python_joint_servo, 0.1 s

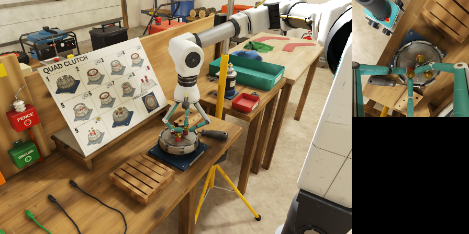R joints 84 54 -101 109 -100 76 -123, 436 -197 52, 0 -1 -100, 100 0 0, 23, tips 0 -18 167, 15 9 167, -15 9 167. Torso joints 435. Base. Camera 59 414 591, 48 -69 -54, -82 -57 0
arm.servo_j([1.468, 0.943, -1.768, 1.902, -1.742, 1.329, -2.155])
arm.gripper.move(0.023)
arm.move_thumb(0.000, -0.018, 0.167)
arm.move_index(0.015, 0.009, 0.167)
arm.move_middle(-0.015, 0.009, 0.167)
torso.move(0.435)
base.move(0.000, 0.000, 0.000)

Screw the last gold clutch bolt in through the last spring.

arm.servo_j([1.499, 0.942, -1.809, 1.903, -1.731, 1.302, -2.834])
arm.gripper.move(0.020)
arm.move_thumb(0.000, -0.016, 0.167)
arm.move_index(0.013, 0.007, 0.167)
arm.move_middle(-0.013, 0.008, 0.167)
